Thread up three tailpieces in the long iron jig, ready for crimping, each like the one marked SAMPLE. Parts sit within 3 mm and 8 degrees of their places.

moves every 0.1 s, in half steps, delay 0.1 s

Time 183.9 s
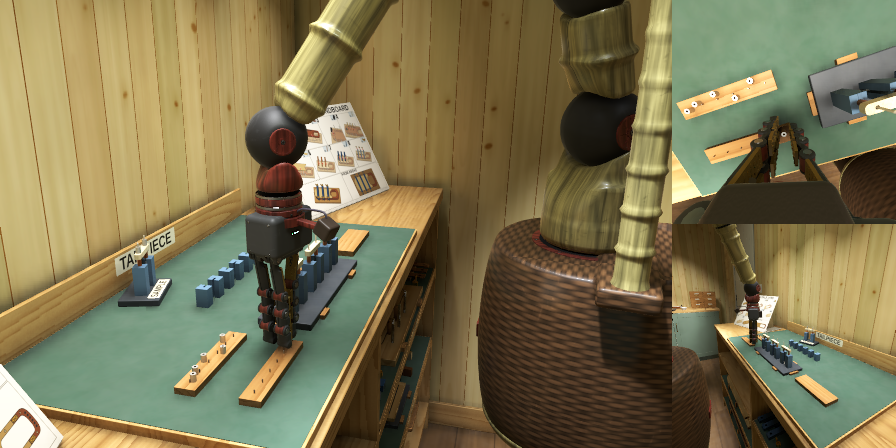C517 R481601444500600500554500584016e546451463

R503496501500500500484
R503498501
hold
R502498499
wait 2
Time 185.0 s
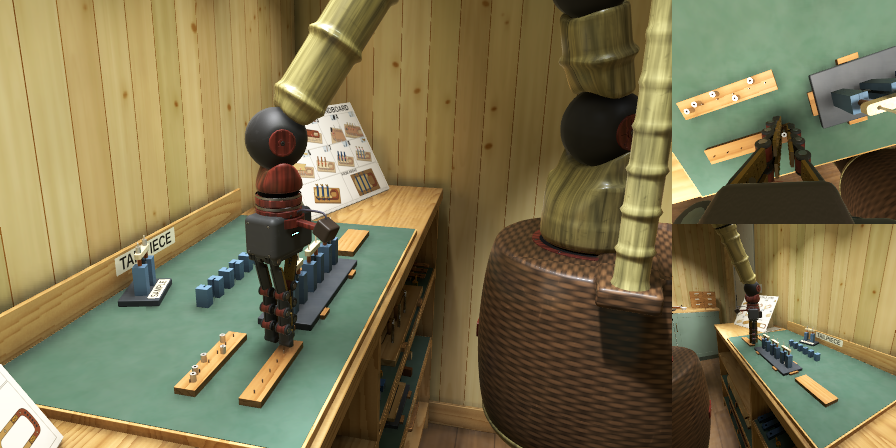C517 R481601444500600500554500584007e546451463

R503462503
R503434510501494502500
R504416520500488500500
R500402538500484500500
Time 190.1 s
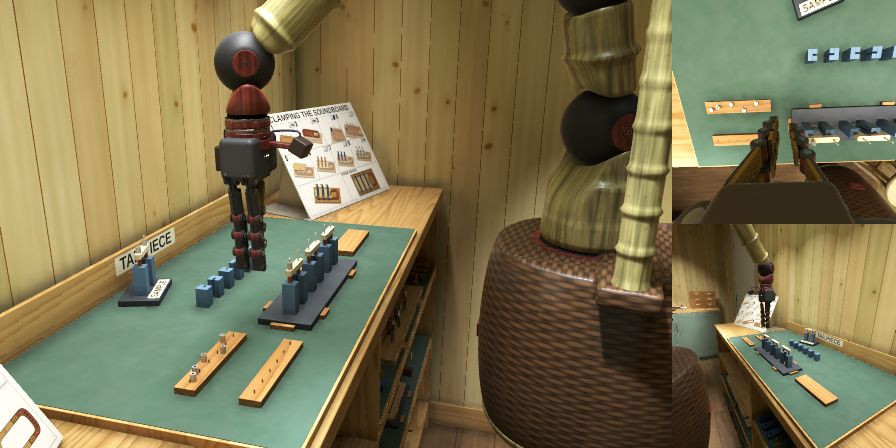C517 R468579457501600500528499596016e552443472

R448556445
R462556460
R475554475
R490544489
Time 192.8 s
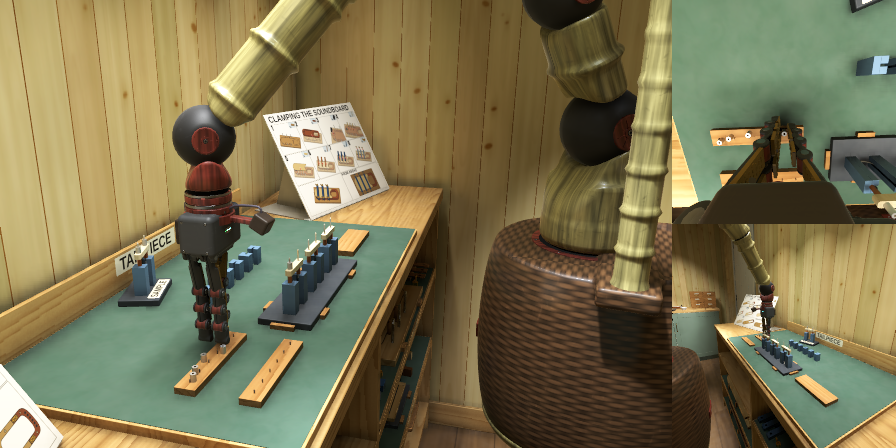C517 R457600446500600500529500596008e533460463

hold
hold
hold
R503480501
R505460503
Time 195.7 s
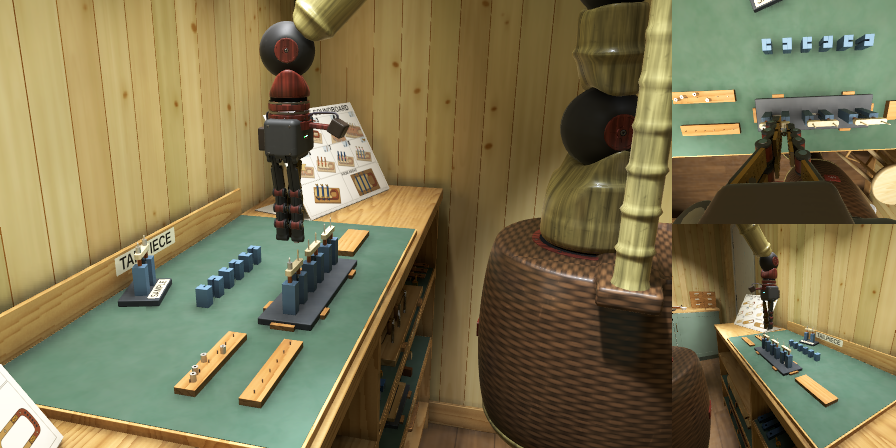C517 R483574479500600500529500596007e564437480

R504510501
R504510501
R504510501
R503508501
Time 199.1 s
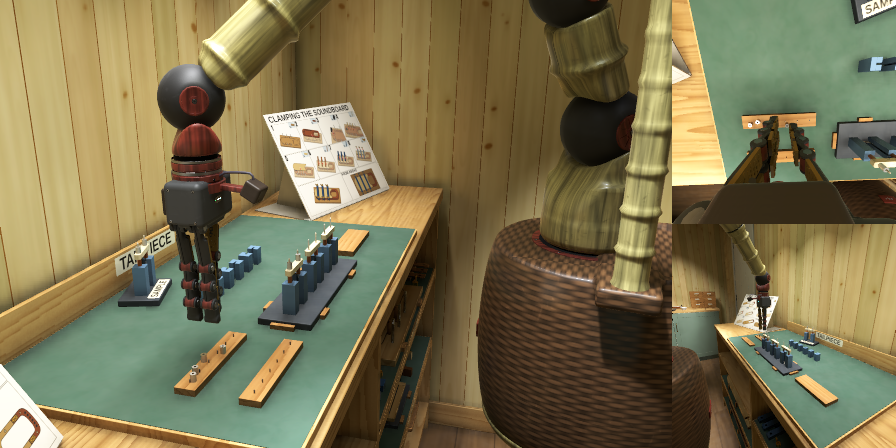C517 R456587436501600501528499596016e536456459

R498530492
R503514501
hold
hold
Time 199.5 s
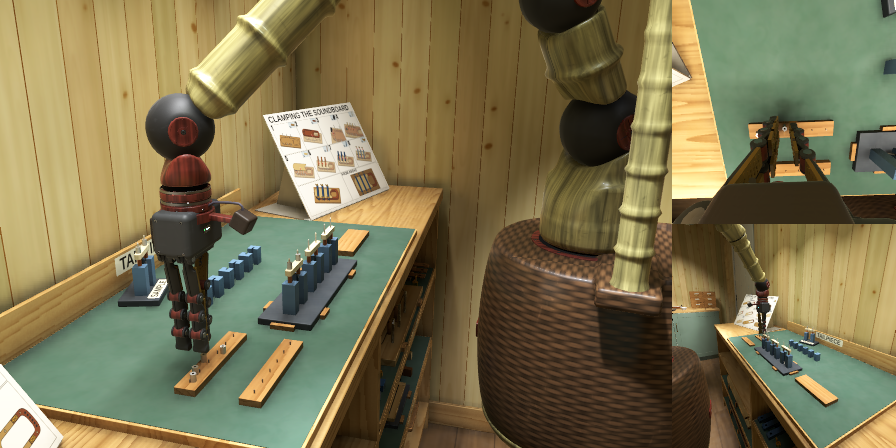C517 R453596431500600500529500596016e532461457

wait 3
R503496501
hold
hold
R503506501
R503514501
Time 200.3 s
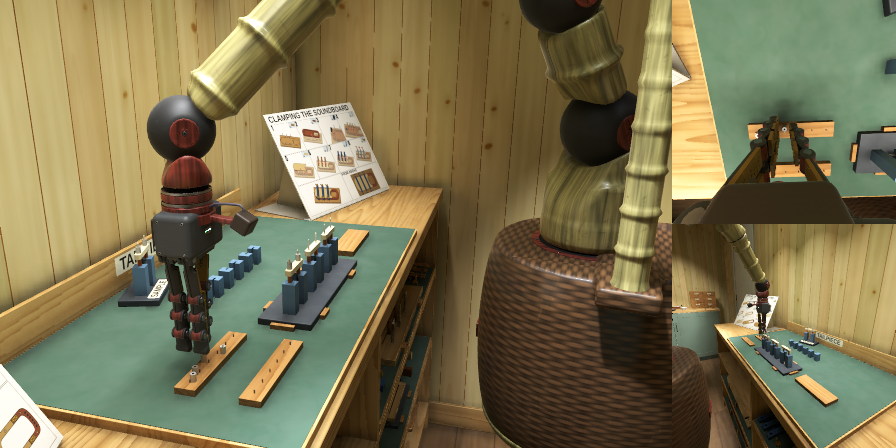C517 R453596432500600500529500596016e532461457

R503520501
R501516502501500502484
R503510501
hold
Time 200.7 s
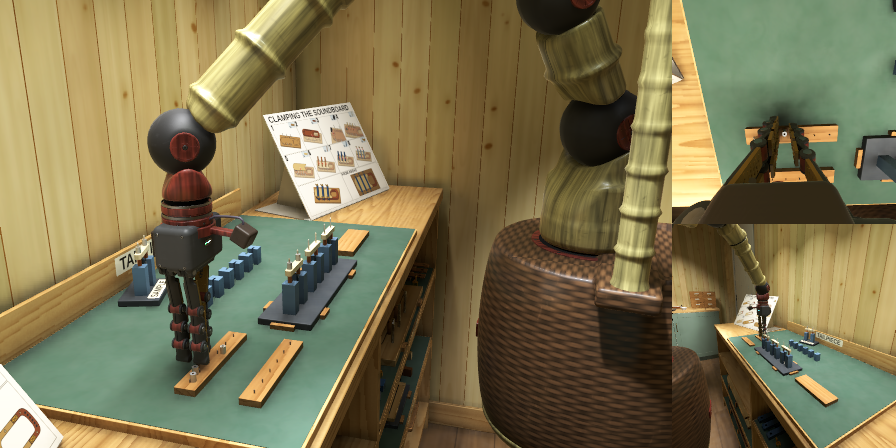C517 R452601432500600500529500596016e531463456

hold
R503496501
hold
hold
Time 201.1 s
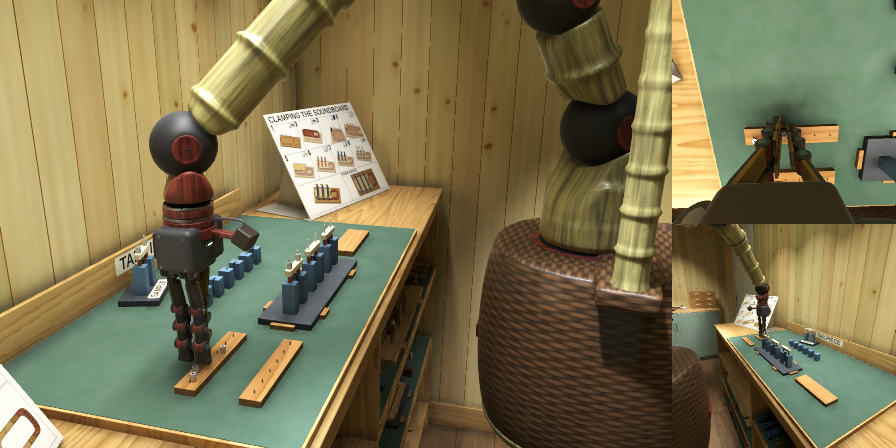C517 R453601432499600500529500596008e531464456

hold
hold
R503480501
R506460504
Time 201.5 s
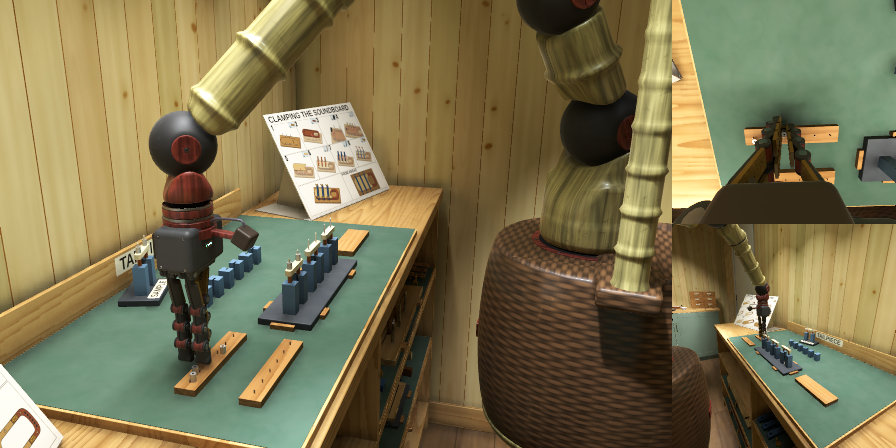C517 R453601432500600500529500596007e531464456

R512434517
R524422536
R536420560
R546430577
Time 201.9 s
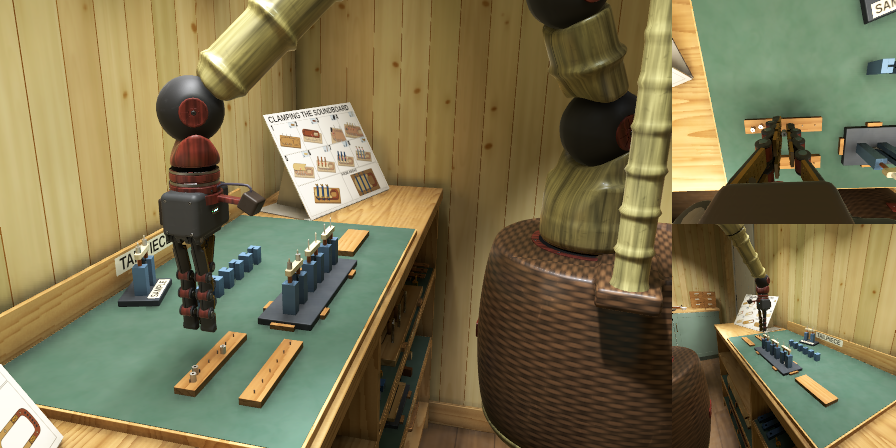C517 R455588436499600500528501596007e536457460

R552444588
R556454593
R556460595501500497500
R557462597
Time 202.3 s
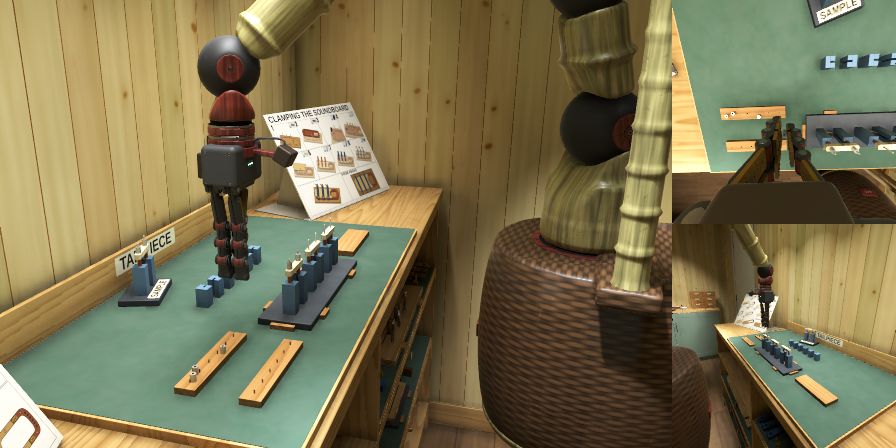C517 R465578454499600499529501596007e548446469

R558466599
R558470601
R558476601
R557482597
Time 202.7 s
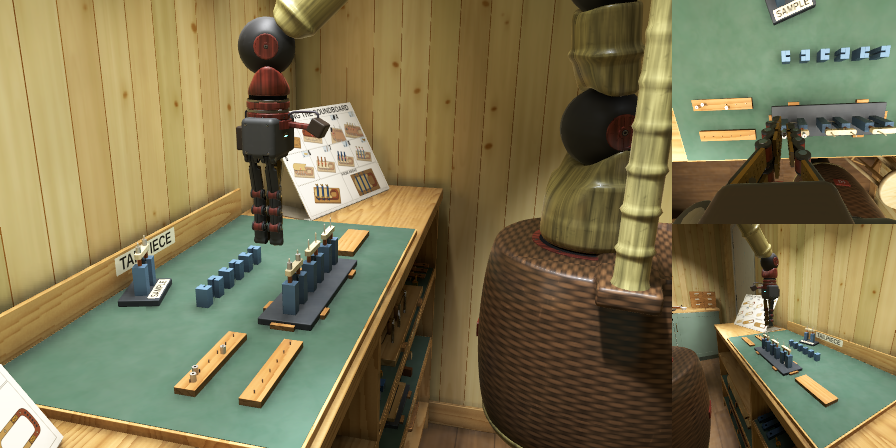C517 R476571474499600499528501596007e559439478

R552492588
R543502572
R528514548
R514520525
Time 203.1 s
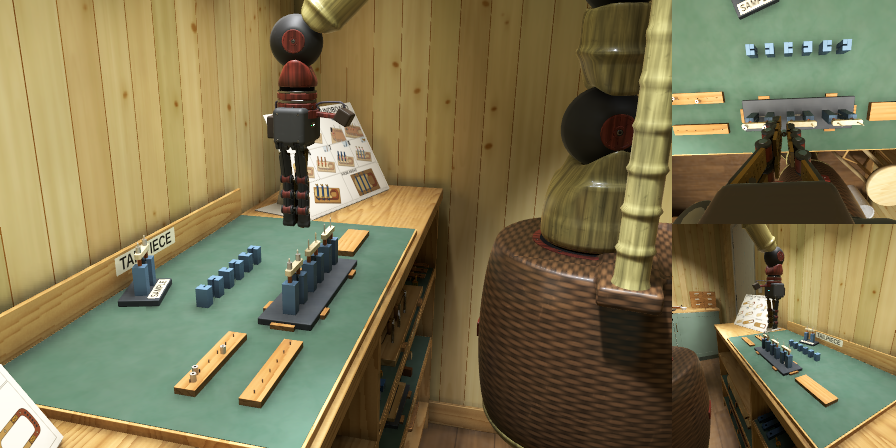C517 R486571490499600499529501596007e568435484

R505514509
hold
hold
hold
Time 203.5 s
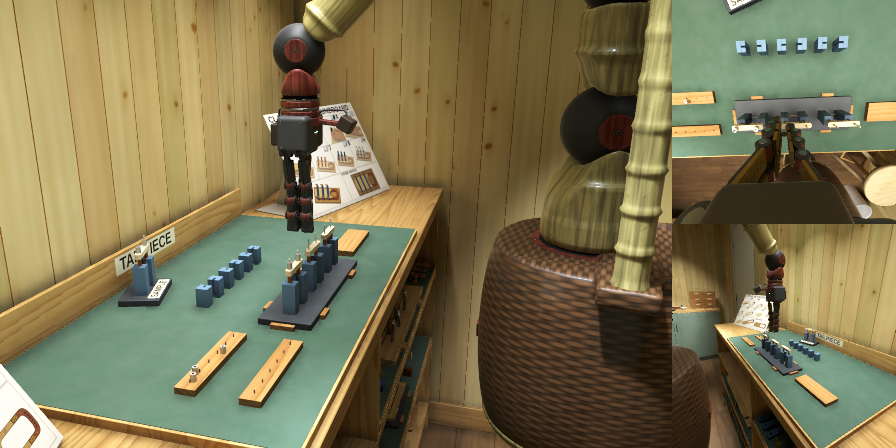C517 R486574492500600500528500596007e567436485

hold
hold
hold
hold
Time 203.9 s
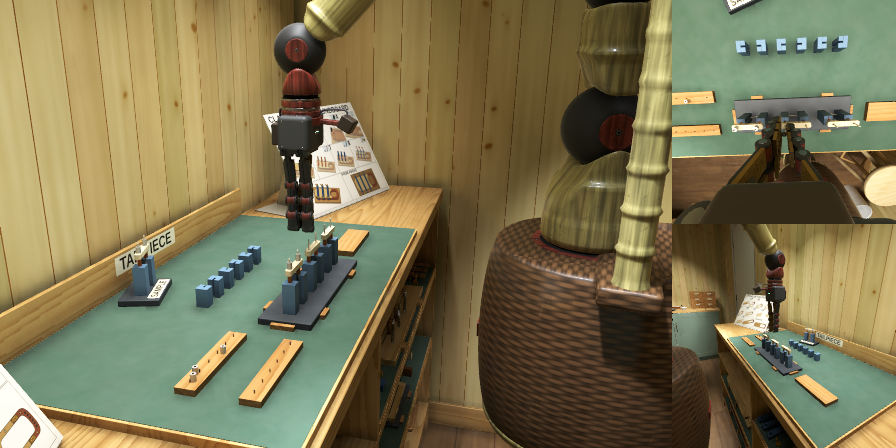C517 R487574492500600500528500596007e567436485

R504498501
R507502502
R508508504
R505510503
R504510501
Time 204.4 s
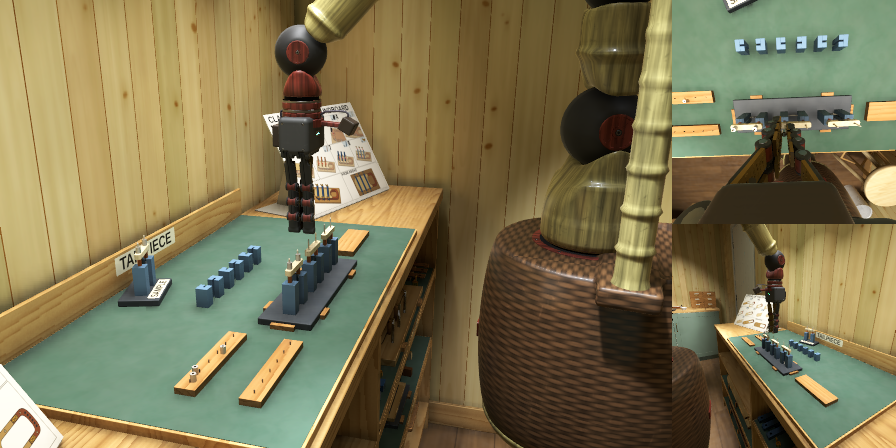C517 R487575492500600500528500596007e567436485

R503508501
R503508501
R503508501
R504508501
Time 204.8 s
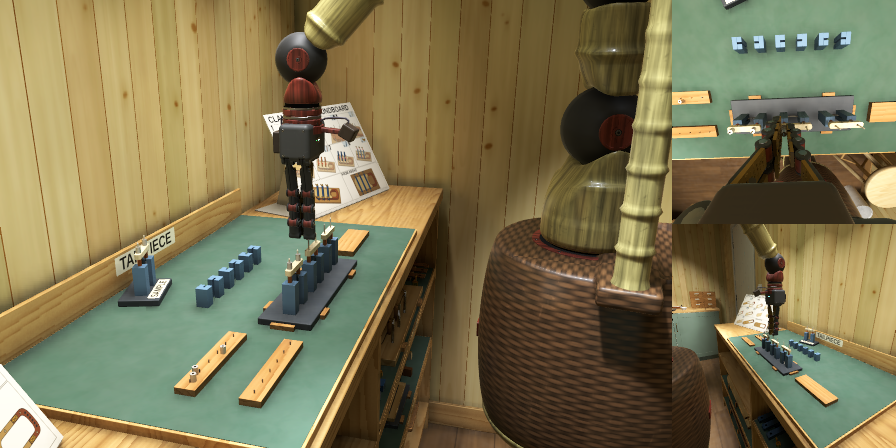C517 R487577492500600500528500596007e565437485

R504508501
R503510501
R503510501
R503508501
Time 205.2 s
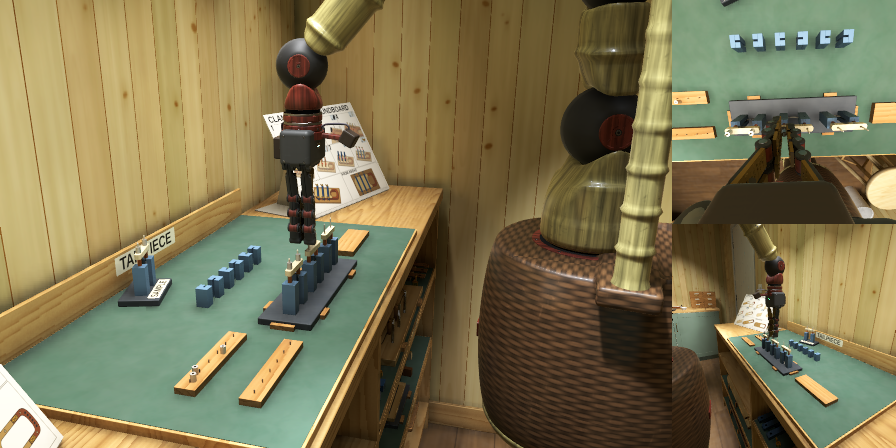C517 R487580492500600500528500596007e564438485

R503506501
R504502501500500500510
R504498501500500500508
hold
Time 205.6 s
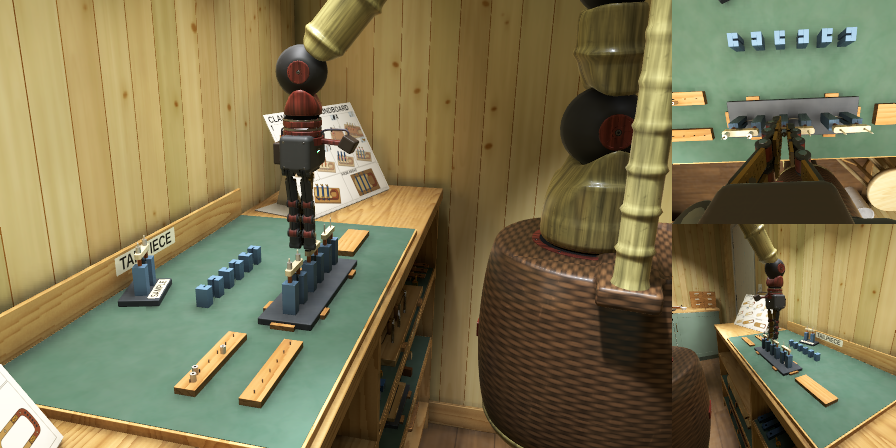C517 R487582492500600500528500596007e563439485

hold
hold
hold
hold
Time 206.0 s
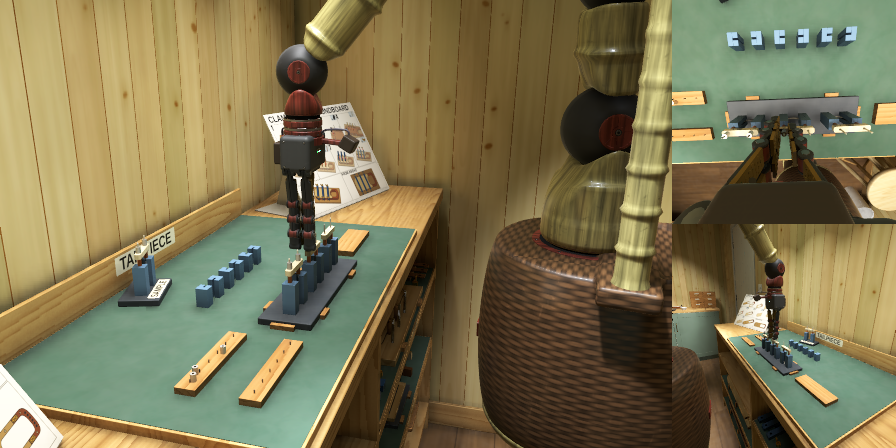C517 R487581492500600500528500596013e563439485

hold
R503482501
R501466497
R492452482
R482454459
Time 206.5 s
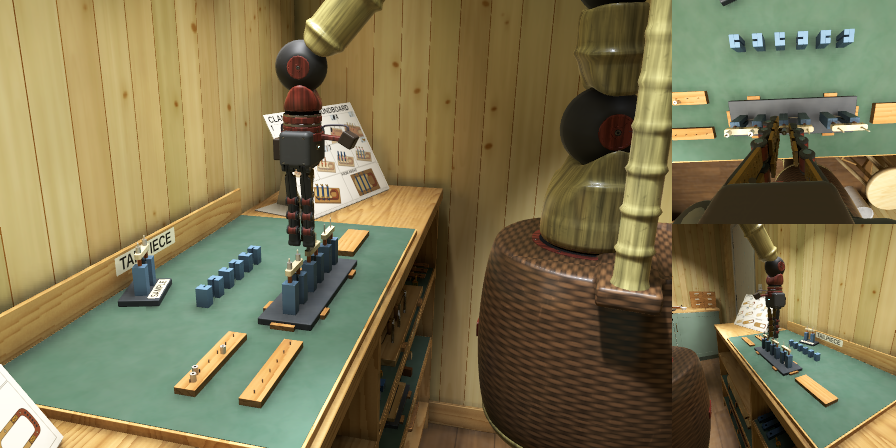C517 R487579492500600500528500596016e564438485

R465466432
R454486412
R449500403
R449508403
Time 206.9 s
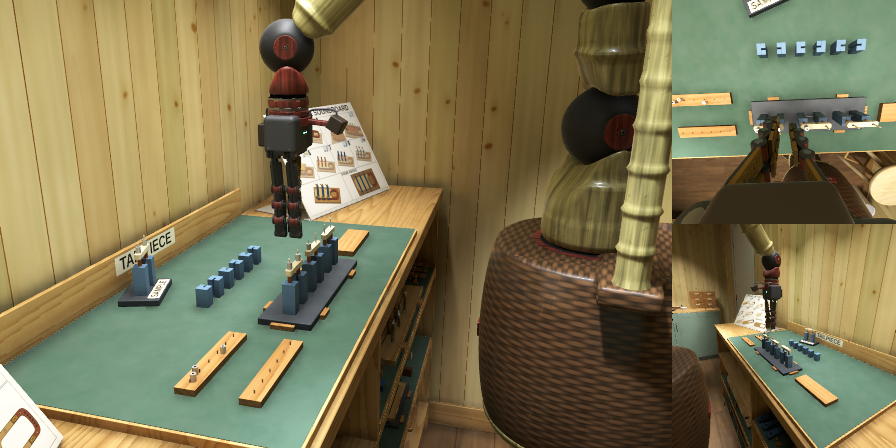C517 R481572480500600500528500596016e563437480

R452514404
R454518404
R454524404
R452532406
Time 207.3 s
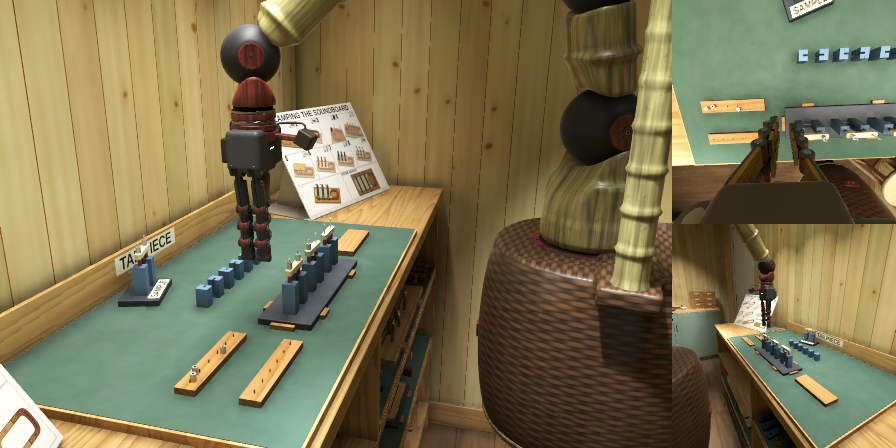C517 R470576460501600501529499596016e553442472

R457544413
R461556425
R474564445
R486564469
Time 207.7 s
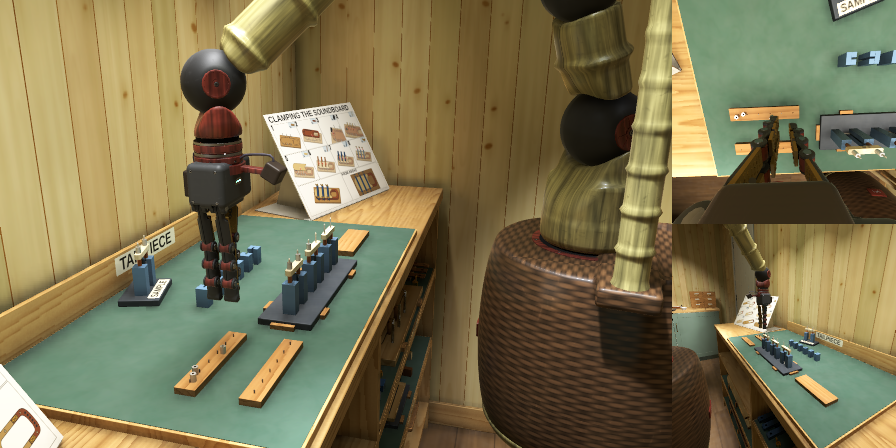C517 R461584442501600501528499596016e542451463

R496550489
R500534500
R503514501
hold
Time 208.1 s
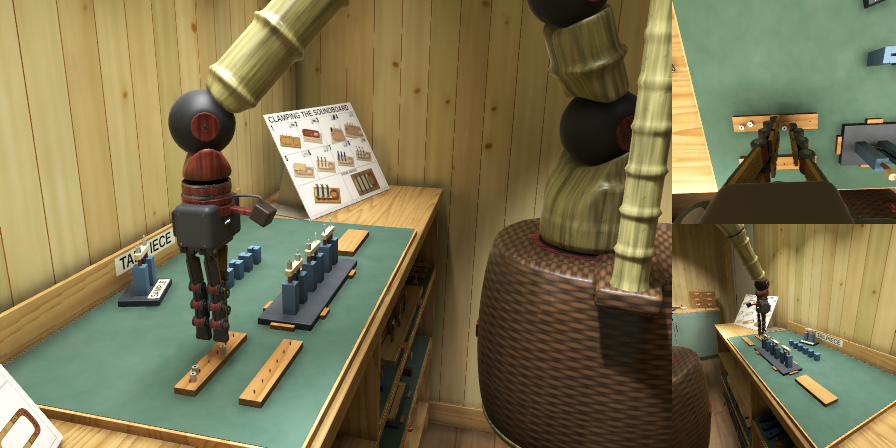C517 R458596437500600500528500596016e536458460

hold
R503498501
hold
hold
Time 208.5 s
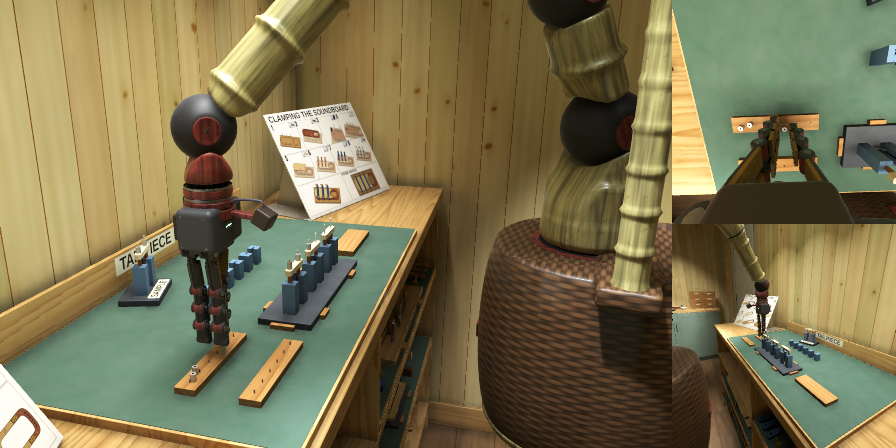C517 R458596437500600500528500596016e536458460

hold
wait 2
R503504501
R504510501
R504516501
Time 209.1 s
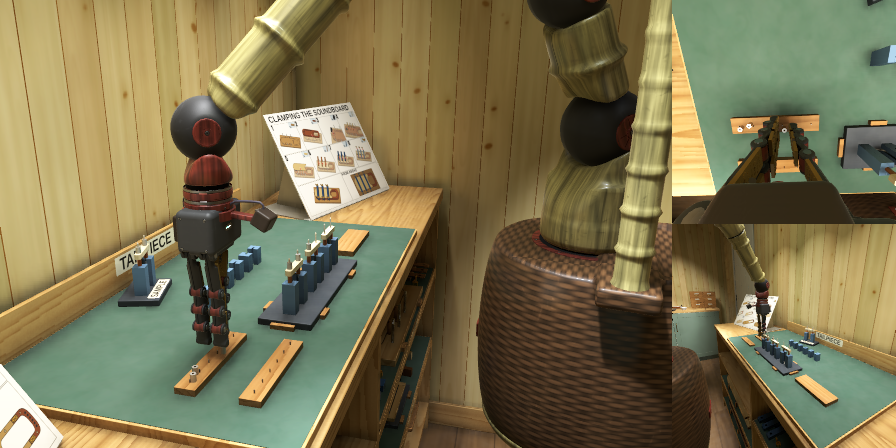C517 R458597437500600500528500596016e535458460

R503514501
hold
hold
R502494499
